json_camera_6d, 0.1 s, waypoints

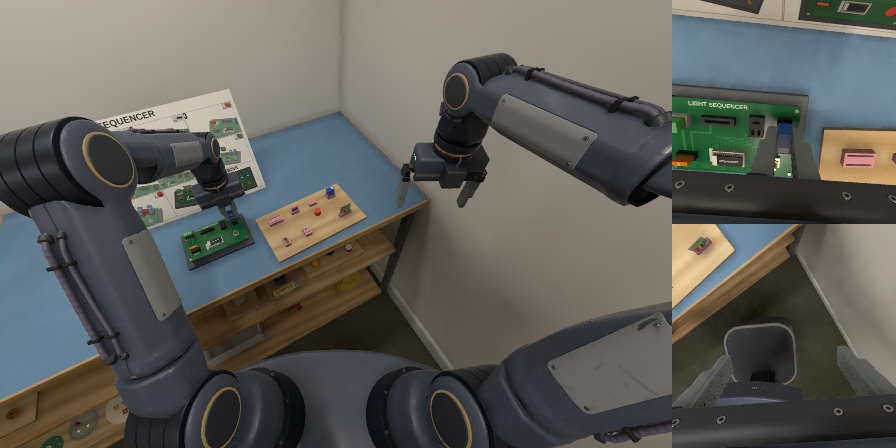R 188 -47 535, 0 60 80, 100 0 0, 110. L -294 -27 760, 0 60 80, 88 -39 29, 14. Camera 651, 0 -60 -80
{"right": {"position": [0.188, -0.047, 0.535], "rotation": [-0.005, -0.799, 0.601, 1.000, -0.004, 0.004], "gripper": 0.110}, "left": {"position": [-0.294, -0.027, 0.760], "rotation": [-0.484, -0.701, 0.524, 0.875, -0.389, 0.287], "gripper": 0.014}}

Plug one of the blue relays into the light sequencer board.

{"right": {"position": [0.188, -0.047, 0.535], "rotation": [-0.006, -0.799, 0.601, 1.000, -0.004, 0.004], "gripper": 0.110}, "left": {"position": [-0.294, -0.019, 0.771], "rotation": [-0.491, -0.694, 0.527, 0.871, -0.395, 0.293], "gripper": 0.000}}
